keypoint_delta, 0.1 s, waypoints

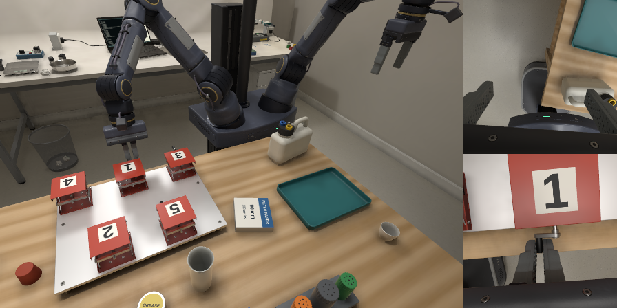R -272 499 568, 12 96 -25, -89 0 -46, 8. L 464 207 703, 0 100 0, -83 0 -56, 110. Base. Camera 556, 4 62 78, 100 -6 0

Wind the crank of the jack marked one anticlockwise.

R486510493498501498505501503 L500500500 B501499500
